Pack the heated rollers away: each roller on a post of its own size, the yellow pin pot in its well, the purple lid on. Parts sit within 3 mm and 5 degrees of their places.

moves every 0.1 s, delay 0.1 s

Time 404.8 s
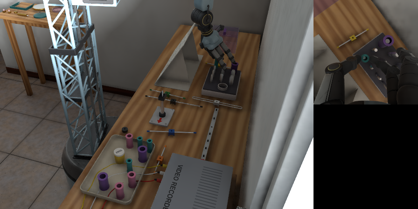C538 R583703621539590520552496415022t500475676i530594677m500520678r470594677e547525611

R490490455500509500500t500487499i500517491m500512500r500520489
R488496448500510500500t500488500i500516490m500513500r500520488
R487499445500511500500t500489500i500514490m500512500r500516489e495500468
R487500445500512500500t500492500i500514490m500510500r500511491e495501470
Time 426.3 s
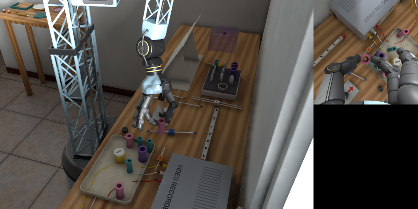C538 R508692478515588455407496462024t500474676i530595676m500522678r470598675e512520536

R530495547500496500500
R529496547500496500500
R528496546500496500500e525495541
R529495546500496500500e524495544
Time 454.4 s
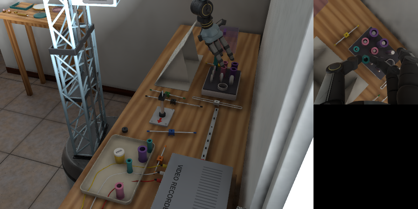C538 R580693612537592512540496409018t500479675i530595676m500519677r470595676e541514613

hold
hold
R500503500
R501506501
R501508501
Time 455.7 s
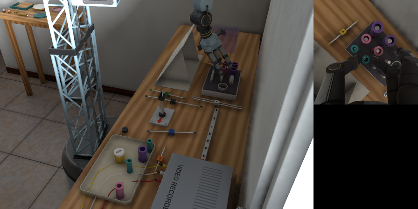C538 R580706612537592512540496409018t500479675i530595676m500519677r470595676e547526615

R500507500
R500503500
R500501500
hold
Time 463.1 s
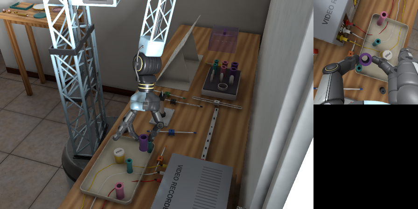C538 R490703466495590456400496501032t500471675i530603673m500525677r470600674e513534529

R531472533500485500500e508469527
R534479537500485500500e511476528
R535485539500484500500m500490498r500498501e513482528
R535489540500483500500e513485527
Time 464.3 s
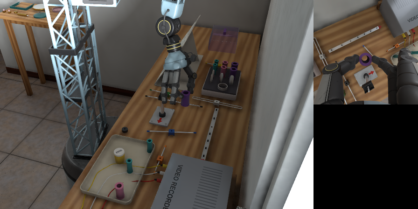C538 R534686515527590466428495431032t500471675i530603674m500526678r470595677e526511563

R534494537500481500500
R533494536501482500500
R534494537501482500500
R534494537500481499500e503494516
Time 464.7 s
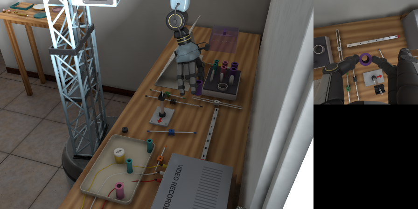C538 R549683531535590474450495414032t500471675i530603674m500526678r470595677e528508572

R535494537500481499500e503494516
R535494537501481500500e501494514
R535494538501481500500e499494512
R535494539501481500500
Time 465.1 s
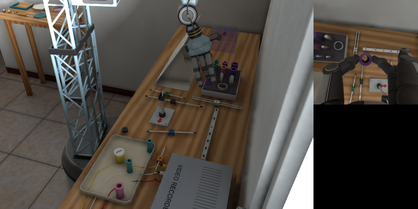C538 R564680548541590486476495403032t500471675i530603674m500526678r470595677e529505579

R537494539500482500500
R537494539500482500500
R537497539501482500500
R536500539501483499500e505504503
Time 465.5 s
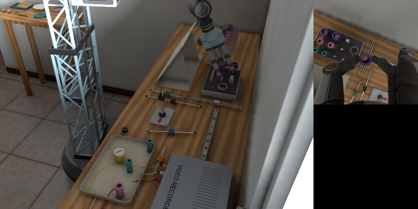C538 R579678565544590497503495400032t500471675i530603674m500525678r470595677e529503584

R535506537501485499500
R533511535500486500500
R526518527500488500500
R518522519501491500500
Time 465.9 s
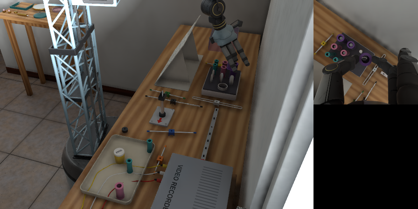C538 R594682581543590507526495403032t500471675i530603674m500525678r470594677e532507585

R510523511501494500500
R505521505500495499500
R501516502
R500510500
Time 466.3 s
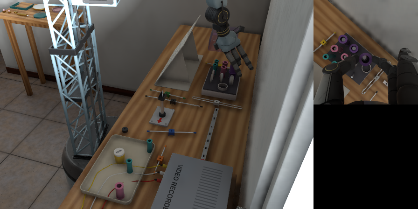C538 R598691586542590511534496406032t500471675i530603674m500526678r470594677e538516583

R500504499
hold
hold
hold
hold
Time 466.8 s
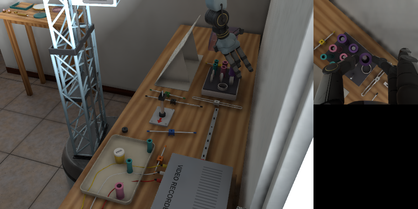C538 R598693586543590511534496406032t500471675i530603674m500526678r470594677e539519584

R500503500
R500507501
R500509501e505508505
R500508500e505507505
R500509500e505509503
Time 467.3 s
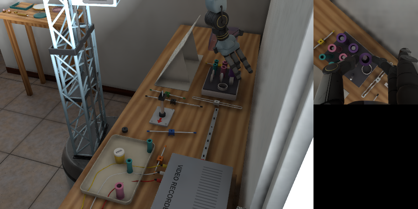C538 R598695586543590511534496406032t500471675i530603674m500526678r470594677e540521585

R500512500e506511502
R500518500e508516503
R500521500e509519504
R499520500e508518502
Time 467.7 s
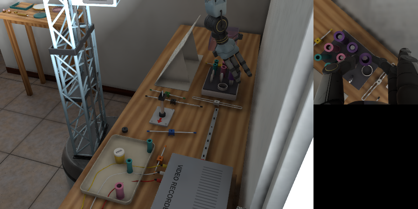C538 R598701586543590511534496406032t500471675i530603674m500526678r470595677e543526586

R500516500e507515503
R500511500e505511503
R500507500e503507502
Re501503500
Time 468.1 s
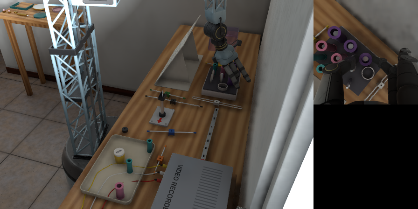C538 R598708586543590512534496406032t500471675i530603674m500526678r470594677e546533586

R499501500
hold
hold
hold
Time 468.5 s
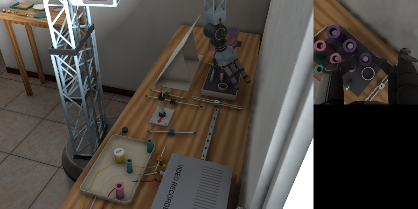C538 R598709586543590511534496406032t500471675i530603674m500526678r470594677e546533587

R500499500t500504499i500503498m500495498
R500497500t500499500i500501500m500499500
R500494500m500501500
R499491499t500499500
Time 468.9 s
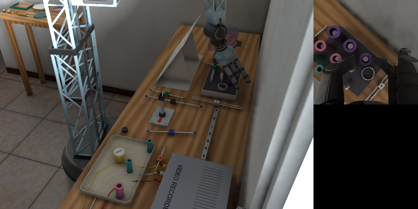C538 R598709586543590511534496406033t500470675i530602674m500526678r470594677e546533587

R498486498500501500500t500499500i500501500m500501500
R496482495500503500500t500499500m500501500r500502499
R489482486500505500500t500495500i500503498m500506500r500506497e492483497
R480485475500506500500t500491500i500509494m500509500r500517491e491484492
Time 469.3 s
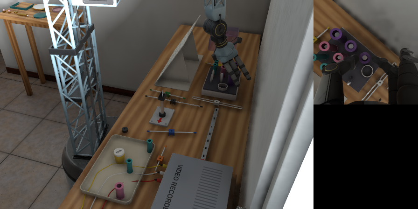C538 R597703585543590510532495405035t500469675i530604673m500527678r470595676e544528586

R473491465500508500500t500491500i500516489m500509500r500519489e491489486
R468495460500510500500t500495500i500513491m500506500r500517489e492495484
R466499458500511500500i500507495r500513490e492497481
R466501458500511500500t500499500i500505496r500510492e493500479
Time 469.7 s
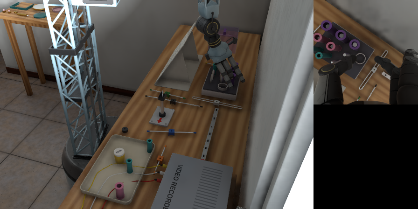C538 R586699571544590505521495402053t500461676i530614666m500537678r470614666e540522581

R465502456500512500500i500505495r500507494e493501479
R465501457500512500500e492502479
R466501457500513500500i500505496r500502498e491502478
R466501458500513500500i500507493
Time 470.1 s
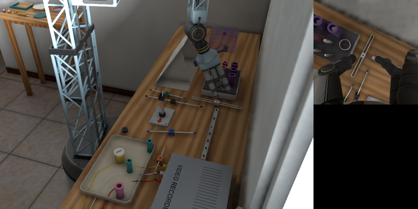C538 R572699552544590498504496400054t500460676i530617663m500538678r470623658e537523572

R466502457499514500500
R465502457499514500500i500505496
R466501457499514499500i500505496e489504476
R466500457500514499500e488503476
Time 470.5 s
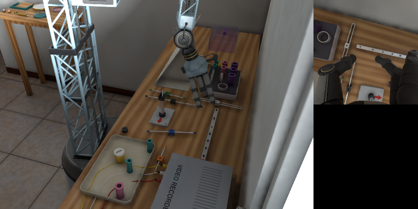C538 R557700533543589488483495402055t500460676i530620661m500538678r470624657e532524561

R466501457500514500500
R466501457499514500500
R466501457499515500500i500501499
R466501458500515500500e484502477
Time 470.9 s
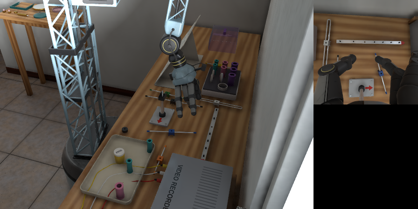C538 R543700514541589479463495407055t500460676i530624657m500538678r470624657e526525550

R466502458500515500500
R466501457499515500500
R466501457499515500500
R466501457500514500500e480504477
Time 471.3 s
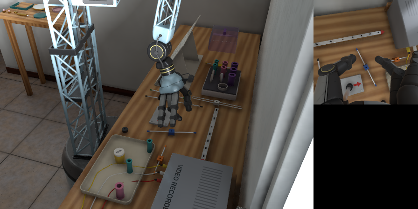C538 R528701496535589471443495418055t500460676i530625657m500538678r470624657e518526539

R466501457500514500500
R466501457499514500500
R467500457499514500500
R467500458499514500500e478504480
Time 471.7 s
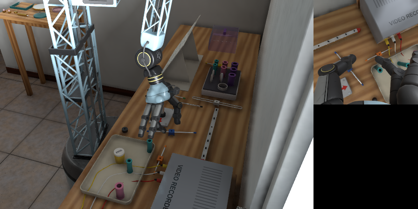C538 R514701477528589464427495432055t500460676i530625657m500538678r470624657e508528528

R466501458500514500500e479505481
R466501457500513500500
R466501457499513500500
R466501457499513500500
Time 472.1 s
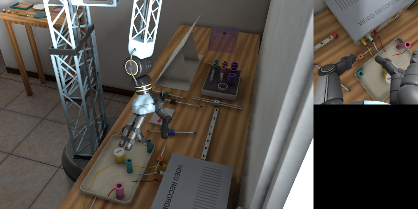C538 R499702458521589459415496448055t500460676i530625657m500538678r470624657e497530519

R467501457499512500500
R467501457500512500500
R467502459500511500500e473510483
R469503461499510500500e476512485
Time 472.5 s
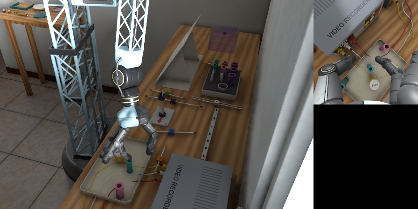C538 R485703439513589455407496465055t500460676i530625657m500538678r470624657e485533510

R474505467499508500500e479514486
R478508472499507500500e483515488
R483512479500505500500e490516491
R489514486500504500500e495517493
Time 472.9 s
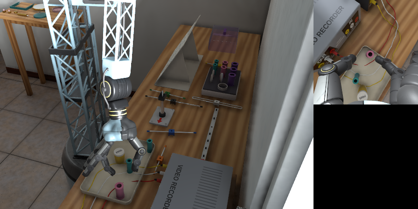C538 R473705424507588454403496477055t500460676i530625657m500538678r470624657e474538503

R495511492
R498508498499501500500
R500504500
hold
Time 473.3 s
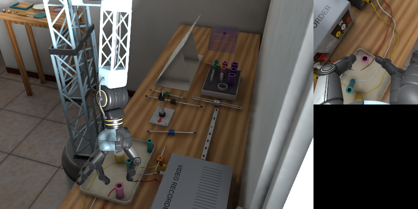C538 R470710419506588453402496481055t500460676i530625657m500538678r470624657e472544501

hold
hold
hold
R500506501t500503500m500496500
R500512501t500506500m500493500
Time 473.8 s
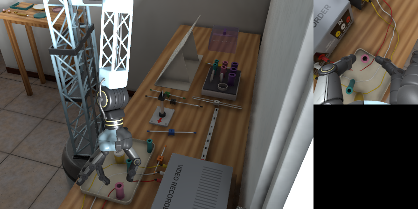C538 R470711420506588453402496481055t500460676i530625657m500538678r470624657e473545501

R500517500t500510500m500490500
R501517499t500511500m500489500
R500515501t500511500m500488500
R500509500t500511500m500495500
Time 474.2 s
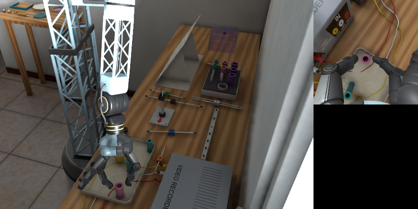C538 R470717420505588453402496481037t500468676i530625657m500528678r470624657e474551500

R500504500t500504500m500495500
Rt500500499m500496499
Rt500501499i500497503m500490497r500497503
Rt500505498i500493506m500487495r500493506
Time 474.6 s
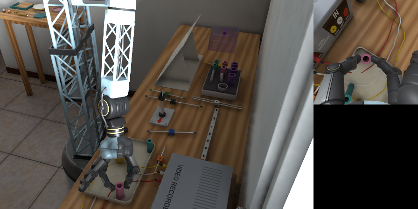C538 R470719420506588453402496481026t500474676i530625657m500524679r470624657e475553500

Rt500507498i500493506r500493506
Rt500508498i500492506r500492506
Ri500492506r500492506
R500496500i500492506r500492506
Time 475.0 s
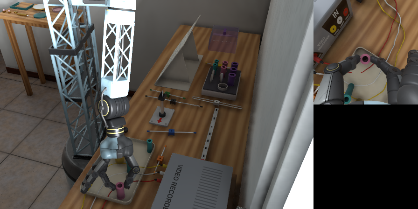C538 R470720420506588453402496481024t500474675i530618663m500521678r470617663e475553500

R499491500i500492505r500492505
R500483500i500492505r500492505
R500477501i500492505r500492505
R502472504500499500500i500492505r500492505
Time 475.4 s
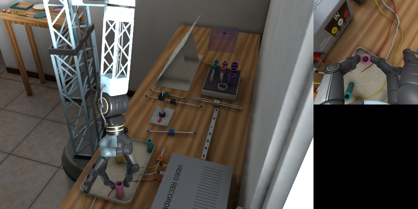C538 R470716420505588453402496481024t500474675i530607670m500521678r470607670e474550500

R505471509500497500500
R513474519500494500500e508473511
R521480530501492500500e517475515
R527486539501491500500e525479518
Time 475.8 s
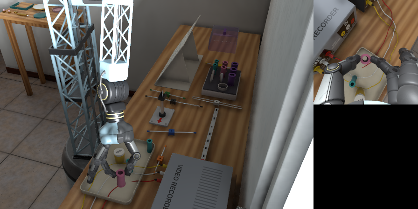C538 R473704424508588453403496476024t500474675i530600675m500522678r470600675e475538504

R530491543500491500500e527483519
R531494545500489500500e527486519
R530495545500489500500
R530495544500488500500
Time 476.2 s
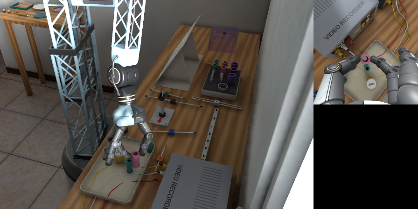C538 R485700442514588455407496462024t500474675i530600675m500522678r470599675e486530512

R531496545501488500500
R531495545501488500500e524490520
R530495545501487500500e526492522
R531496545500487500500e523492521
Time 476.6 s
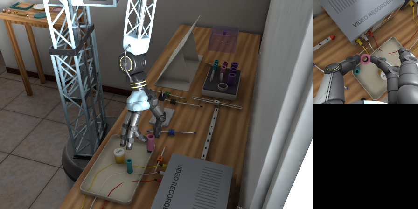C538 R498697461522588458415496447024t500474675i530600675m500522678r470599675e497525521

R530496545500487500500e521492521
R530495544500486500500e521492522
R531495545501486500500e519492522
R531495545501486500500e518493522
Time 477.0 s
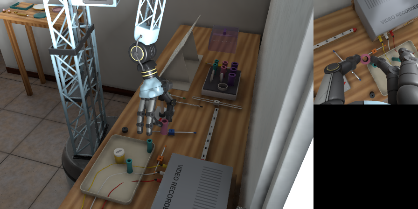C538 R511695481530588463428495431024t500474675i530599675m500522678r470599675e508522531

R530495544500486500500e518493523
R530495544500486500500e517494523
R531495545501486499500e517493524
R531495545501486499500
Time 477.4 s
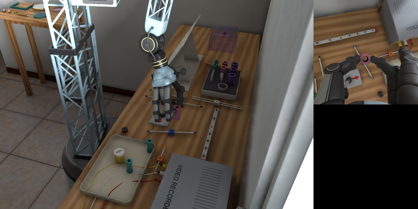C538 R524693500536588470444495417024t500474675i530599675m500522678r470599675e516519542

R531496545501486500500
R531495544500486500500
R530495544500486500500e515493528
R531495545500486500500e514494528
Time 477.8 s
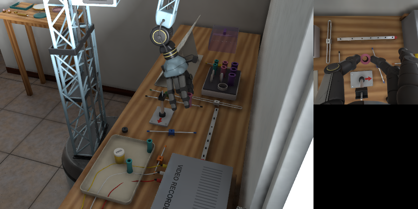C538 R537691520542588478462495408024t500474675i530599675m500522678r470599675e523516553

R532495545501486500500e512493527
R531495544501486500500e511493527
R530495543500487500500
R531495544500487500500
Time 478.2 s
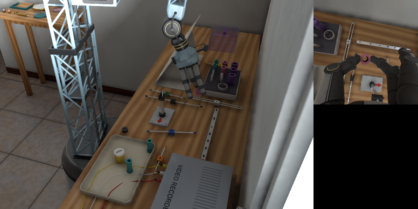C538 R551689540545588488482496402024t500474675i530599675m500522678r470599675e529514566

R531494545501487499500
R531494544501487499500e507495527
R531495544500488500500e507495529
R531495545500488500500e506496527
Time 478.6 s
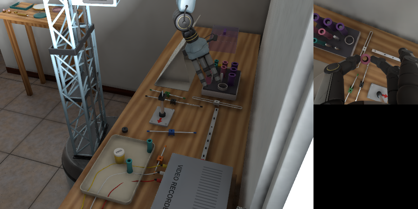C538 R564687559547588497501496400024t500474675i530599675m500522678r470599675e533511577

R530495544500489500500e504495524
R530497542500490500500e505497522
R528499540501491500500e505500520
R524503536501492500500e507504517
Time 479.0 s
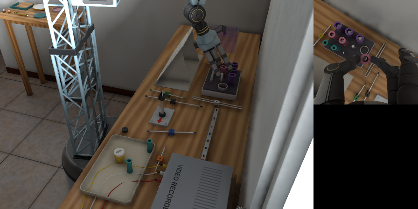C538 R577685578547588504517495402024t500474675i530599675m500522678r470599675e535509589

R520508529500493500500e509509515
R514513519500495499500e510513509
R507516511500497500500
R503514504
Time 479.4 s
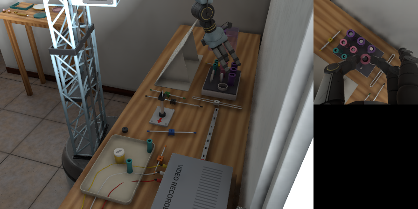C538 R585688591546588509527496404024t500474675i530599675m500522678r470599675e538513595

R501509501
hold
hold
hold
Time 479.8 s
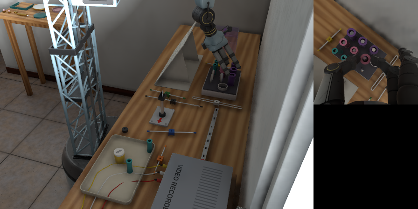C538 R586693592546588510528496404024t500474675i530599675m500522678r470599675e541517596

hold
hold
R500504500
R500507499
R500508499
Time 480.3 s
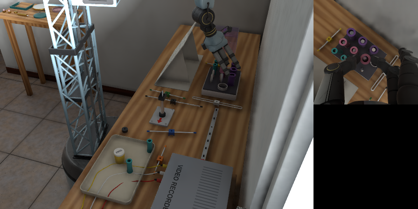C538 R586694592546588510528496404024t500474675i530599675m500522678r470599675e541517596

R500508500
R499511500
R500513500
R500517500
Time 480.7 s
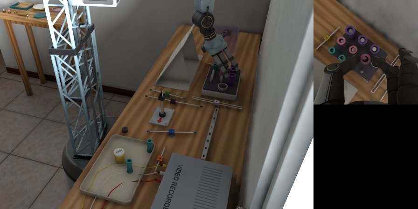C538 R586698592546588510528496404024t500474675i530599675m500522678r470599675e543521595

R499521500
R500520500e510522505
R500517500i500500499m500490497r500499500e508517504
R500511500e505512502
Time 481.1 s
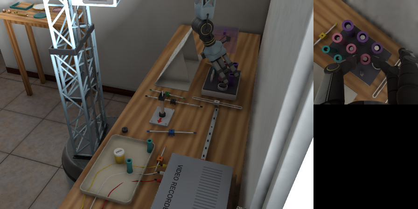C538 R586706592546588510529496404024t500474675i530599675m500522678r470599675e547529596

R499507499i500499500r500499500
R500503499i500496502r500498501
hold
Rm500489497r500497501
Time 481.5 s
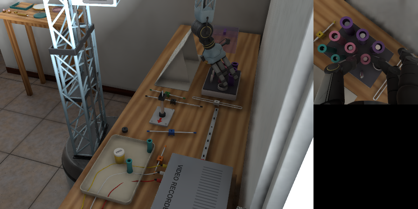C538 R586709592546588510528496404024t500474675i530597676m500522678r470597675e548533596

hold
hold
R500499500t500504499m500494499
R500498500t500500499m500500499r500501500
R500496500t500499500m500501500
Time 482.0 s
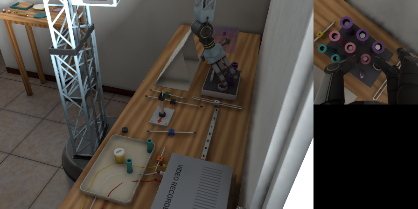C538 R586709592546588510528496404025t500474675i530595676m500522679r470595676e548532596

R500494500t500499500r500501500
R500491500t500499500m500501500
R499487498500501500500t500498500
R494483492500503500500t500494500i500502499m500505499r500502499
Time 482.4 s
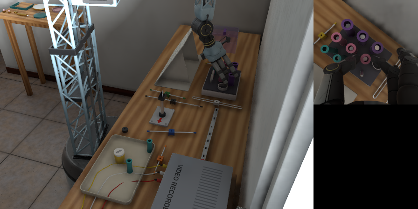C538 R586706592546588510528496404028t500473675i530595676m500524679r470596676e547530596

R487482484500505500500t500491500i500516491m500509499r500515492
R479485474501507500500t500491500i500522487m500510500r500520488e491486487
R472491465501509501500t500495500i500522486r500520487e491491481
R468496460500511501500i500514489r500514489
